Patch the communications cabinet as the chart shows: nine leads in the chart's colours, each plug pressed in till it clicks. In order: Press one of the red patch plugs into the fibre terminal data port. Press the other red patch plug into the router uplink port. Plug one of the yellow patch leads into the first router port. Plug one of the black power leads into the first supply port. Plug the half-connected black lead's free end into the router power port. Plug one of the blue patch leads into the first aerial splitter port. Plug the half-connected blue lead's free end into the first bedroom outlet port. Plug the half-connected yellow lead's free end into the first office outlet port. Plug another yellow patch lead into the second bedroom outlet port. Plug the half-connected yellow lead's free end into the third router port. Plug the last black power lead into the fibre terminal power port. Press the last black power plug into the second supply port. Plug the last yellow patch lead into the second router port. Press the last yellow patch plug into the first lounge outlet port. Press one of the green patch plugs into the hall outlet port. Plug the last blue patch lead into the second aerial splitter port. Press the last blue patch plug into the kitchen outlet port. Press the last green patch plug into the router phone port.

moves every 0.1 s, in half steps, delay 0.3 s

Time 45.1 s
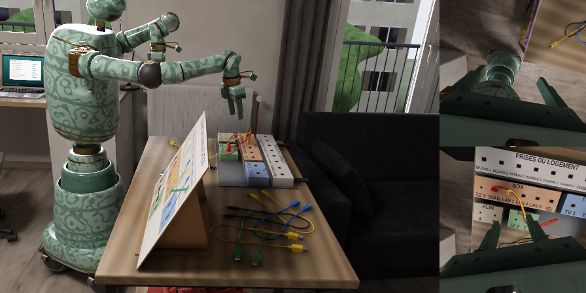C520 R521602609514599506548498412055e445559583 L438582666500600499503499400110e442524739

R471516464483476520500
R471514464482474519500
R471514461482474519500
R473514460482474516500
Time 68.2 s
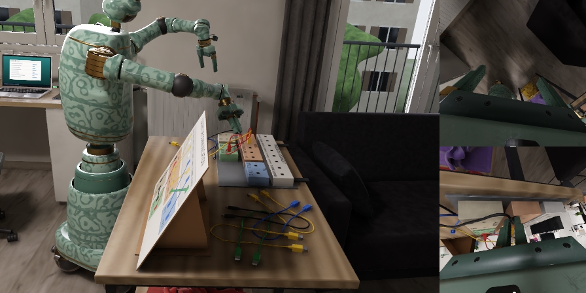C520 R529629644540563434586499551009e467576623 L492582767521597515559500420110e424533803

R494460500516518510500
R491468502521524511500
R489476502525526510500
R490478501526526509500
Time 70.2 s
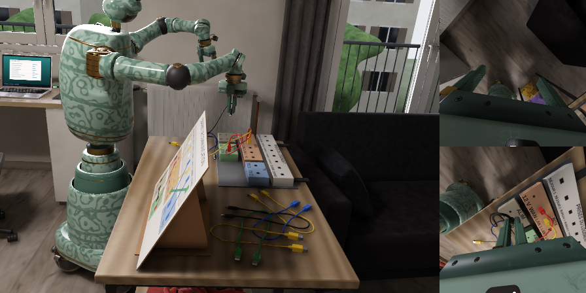C520 R518606643502600503594499465009e465562593 L492582767521597515559500420110e424533803

R485504489524526487500
R488510492524526487500
R493516495522526486500
R496518495521526484500
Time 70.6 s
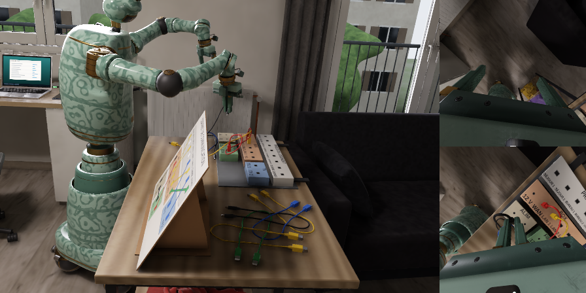C520 R515606641513597520585499447009e458567579 L492582767521597515559500420110e424533803

R499518498520524483500
R500520500518524481500
R503522500518526481500
R504520499517526480500
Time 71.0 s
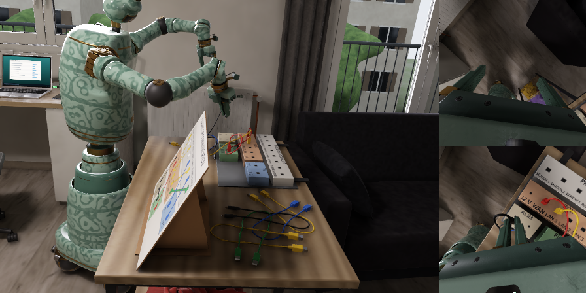C520 R514610641529591531573500431009e451574570 L492582767521597515559500420110e424533803

R506526498514524480500
R504532499514522482500
R503534500509514489500
R500534500
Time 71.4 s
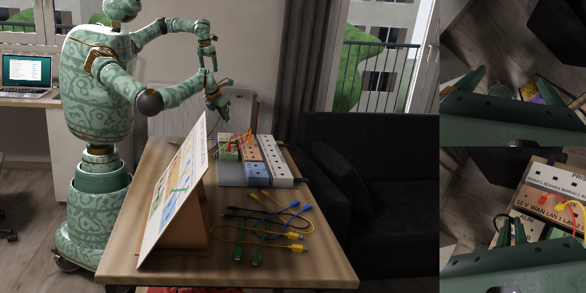C520 R515615640546582534560499420009e446579566 L492582767521597515559500420110e424533803

R500522500
hold
R497500500
hold
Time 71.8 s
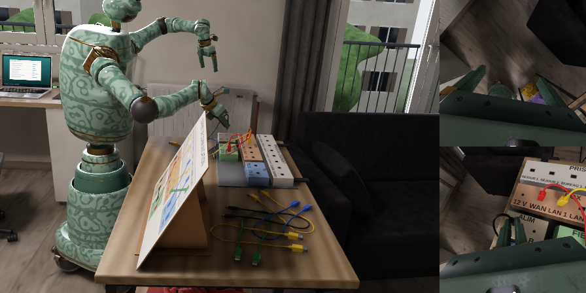C520 R516623640555577534553500415009e441586565 L492582767521597515559500420110e424533803

hold
R498504501
R498510504497500500500
R498512504496500501500
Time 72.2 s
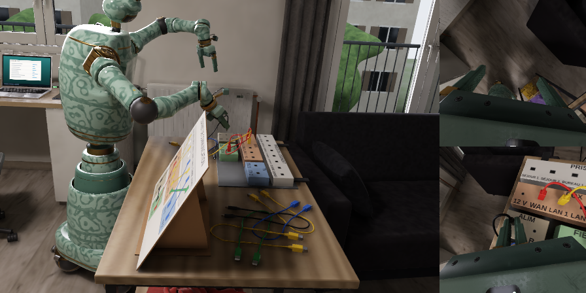C520 R516623640554577534553500415009e441586565 L492582767521597515559500420110e424533803

R497512503
R497510503
R498508501
R498508501
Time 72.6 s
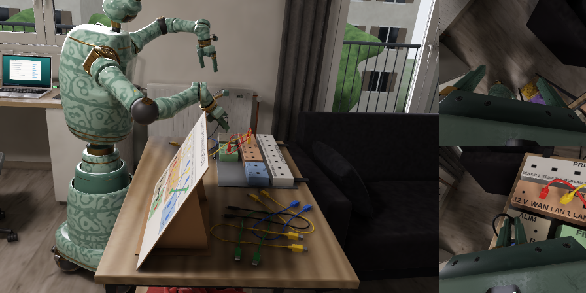C520 R515625641554578532553499415009e441587566 L492582767521597515559500420110e424533803

R497508500
R499510498
R500512500
R500510500498502501500
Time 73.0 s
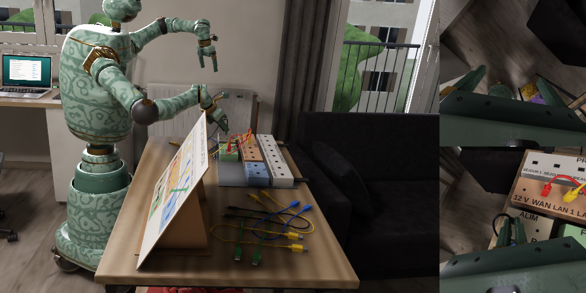C520 R515627642554577533553499415009e441588566 L492582767521597515559500420110e424533803

hold
hold
hold
R500512500
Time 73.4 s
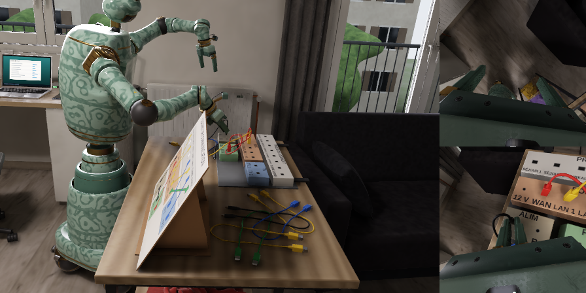C520 R515628642555577532552499415009e441589566 L492582767521597515559500420110e424533803

R500518500
R501522502
R504524502
R504520502
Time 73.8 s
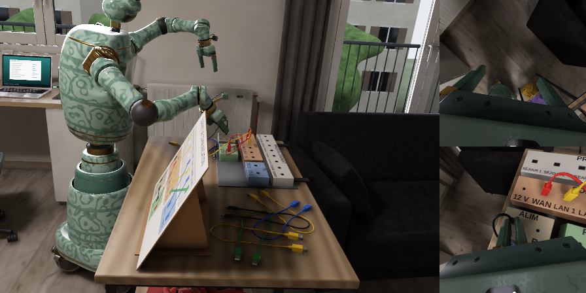C520 R515628642555577532552498415009e441589566 L492582767521597515559500420110e424533803

hold
hold
R501510502
R500504500
R499500498
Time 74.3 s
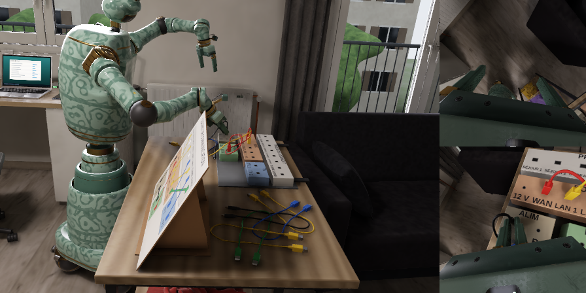C520 R515629642555577532552498415009e441590566 L492582767521597515559500420110e424533803

R499498498
hold
hold
hold
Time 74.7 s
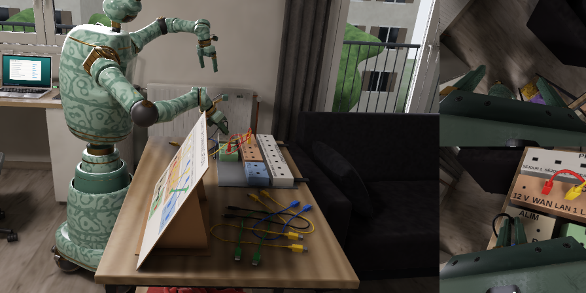C520 R515629642554578532552499415009e441589566 L492582767521597515559500420110e424533803

R497500500500500500512
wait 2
R500498500
R499496498
R489478494
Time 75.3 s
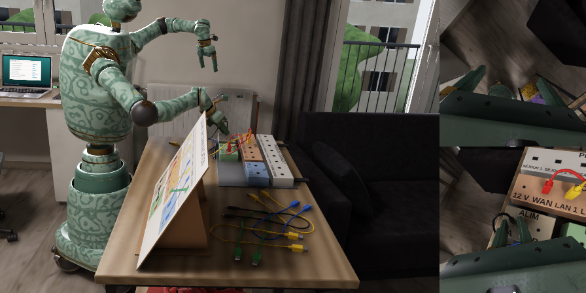C520 R515630641554578532552499415021e441589566 L492582767521597515559500420110e424533803

R479456489
R475434487
R478420487498496501505
R483430493497484503500
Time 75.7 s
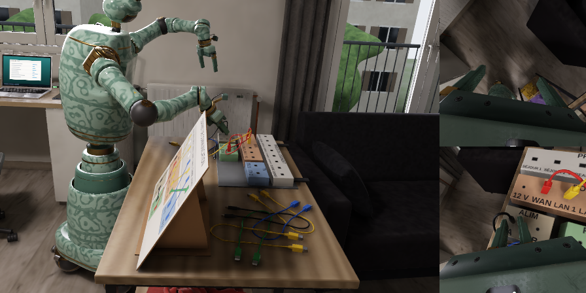C520 R514626640554578532552499415021e440587564 L492582767521597515559500420110e424533803

R489442499495472507505
R491456502494466508500
R492464497492464509505
R491470489491466511500
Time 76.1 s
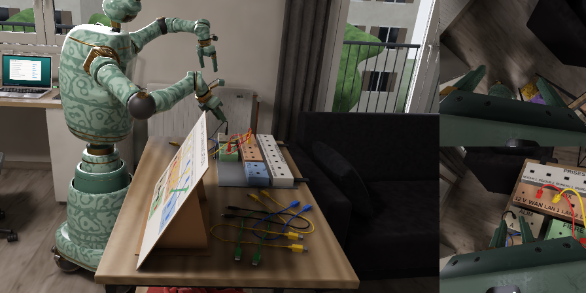C520 R509611638551579535559498419031e440579561 L492582767521597515559500420110e424533803

R488476484488468511506
R486486475485468510500
R488496468484470512505
R488504465481472511500
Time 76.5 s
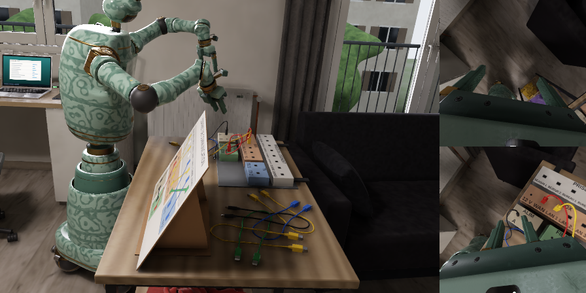C520 R508603637534585541578499437042e443573561 L492582767521597515559500420110e424533803

R489510467478474511505
R489516467475476511500
R491516465474476510504
R491518463471478509500
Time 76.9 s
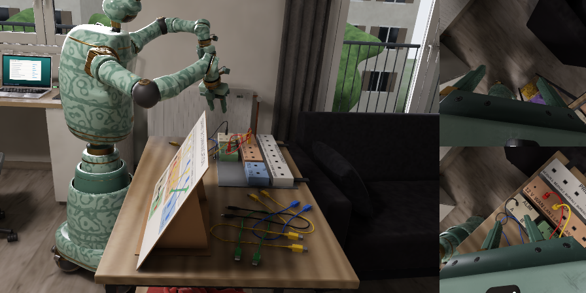C520 R505603630518592535590499457052e445569562 L492582767521597515559500420110e424533803

R492518464471482509500
R492516464470482508500
R492518464467484508500
R492518464466486506500
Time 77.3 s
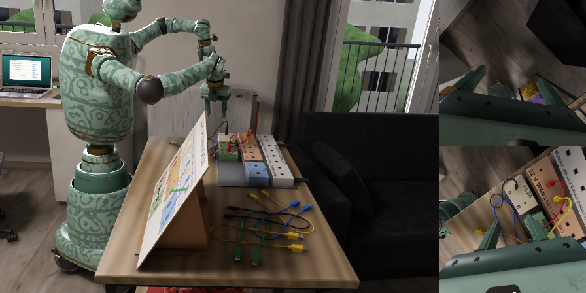C520 R503607622506598518596499474056e448567565 L492582767521597515559500420110e424533803

R494516463467486505500
R494516463467488505500
R492516464466488503500
R494516466464490502500
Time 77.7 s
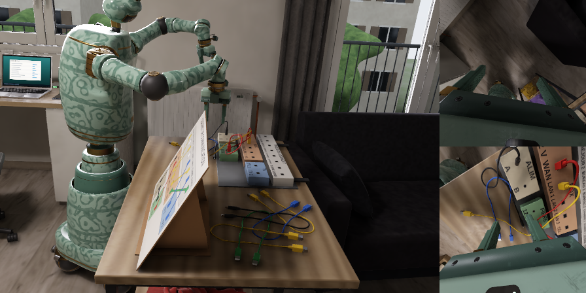C520 R502611614499600493599500486056e450564567 L492582767521597515559500420110e424533803

R497516466464492502500
R495518467464492502500
R495522470464492502500
R496522471463494500500
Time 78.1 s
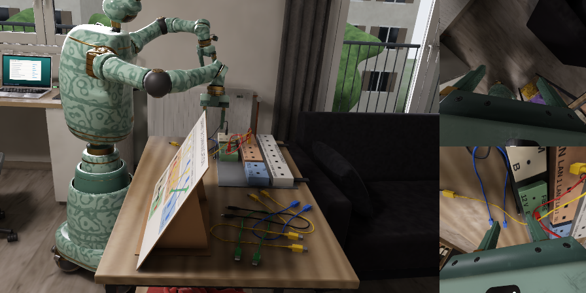C520 R501614606499595467600499494056e453562570 L492582767521597515559500420110e424533803

R496522474463494500500
R497524479464496502500e519492528
R497526481466496501500e522488534
R498530486473496500500e519494534
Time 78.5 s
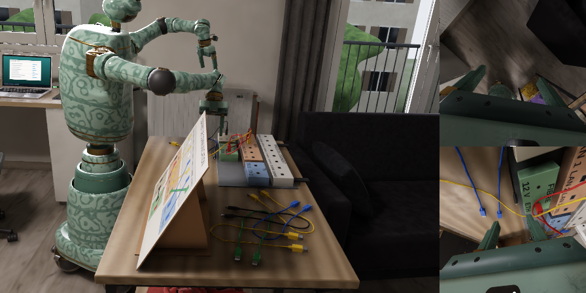C520 R500619599500582442600500500056e456562575 L492582767521597515559500420110e424533803

R498532491480498499500
R499520496
hold
hold
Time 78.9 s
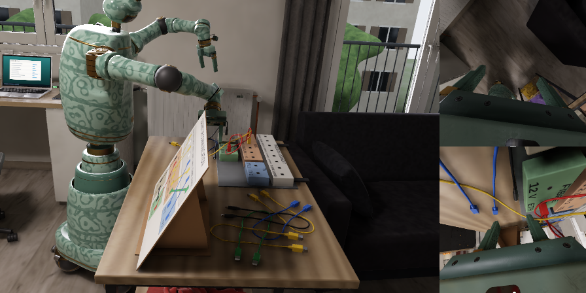C520 R500626595502566425600500503056e460562582 L492582767521597515559500420110e424533803

R497500500500500500500
R498500501500500497480
R502498506498502483500
R505500506496504471464
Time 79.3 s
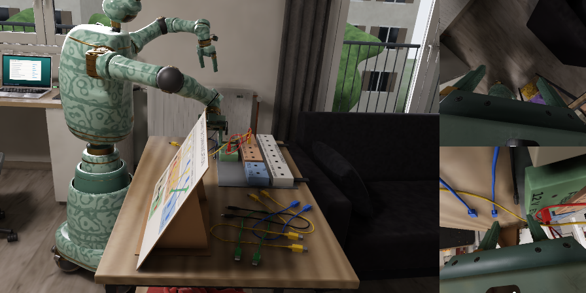C520 R500627595502564423600500503056e460562582 L492582767521597515559500420110e424533803

R504510505498502470500
R503520503500500473500
R503526500501500483500
R507530499
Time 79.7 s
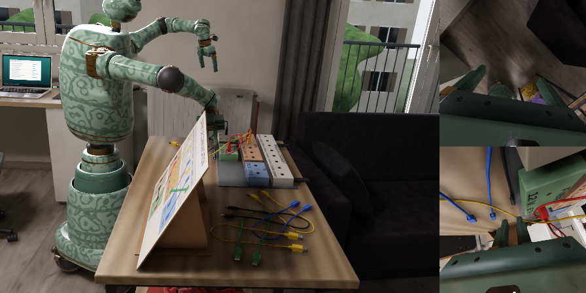C520 R501628596512562422598483502018e460562582 L492582767521597515559500420110e424533803

R506528500
R506520500
R503512500500500500500
R498506501
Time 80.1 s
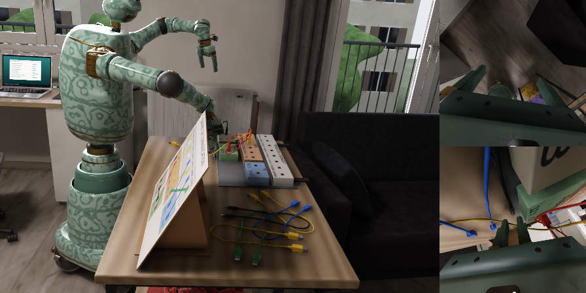C520 R502635596517561423597475502018e460567583 L492582767521597515559500420110e424533803

R493502501
R489500499500500503500
R485500498501500513500
R484500500501500526500
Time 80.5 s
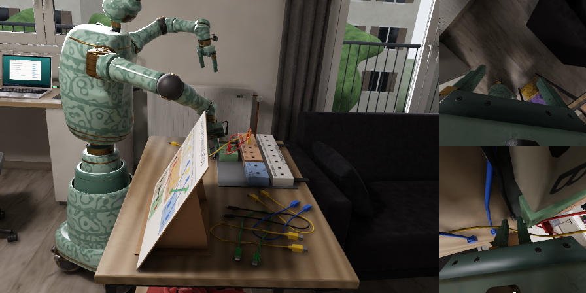C520 R502637596517561422597475502018e460569583 L492582767521597515559500420110e424533803

R490502501501500531500
R497506500499500530500
R500506500499500517500
R500504500500500506500
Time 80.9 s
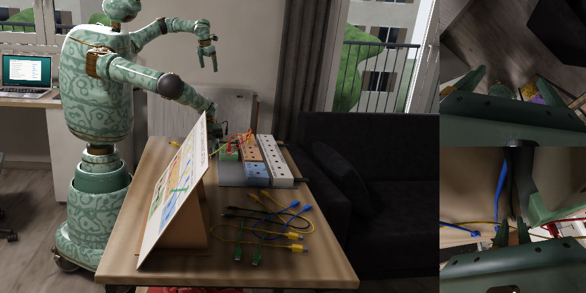C520 R499637596507563423600492502018e461568584 L492582767521597515559500420110e424533803

hold
hold
R498502501500500500482
hold
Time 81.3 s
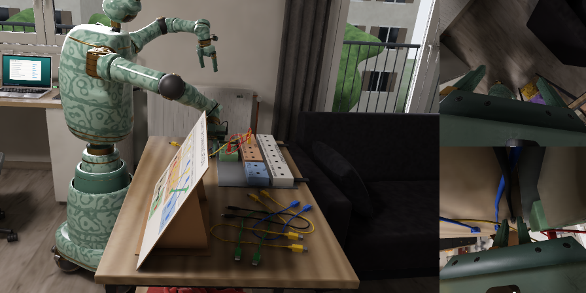C520 R500638596501563422600500501018e461569586 L492582767521597515559500420110e424533803

hold
hold
hold
hold
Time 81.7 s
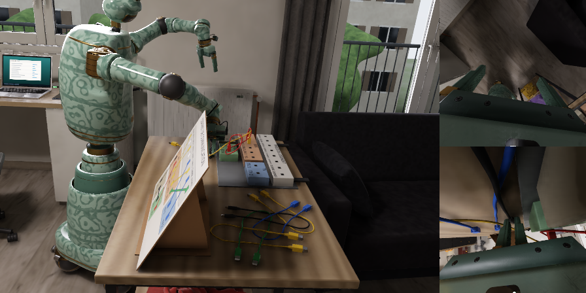C520 R500638596501562422600500501009e462569587 L492582767521597515559500420110e424533803

R498480501504502499500
R498456501508504501500
R497438503516510500500
R497430505526516499500
R497426505530520498500e481454463
R497426505530520498500e481458466
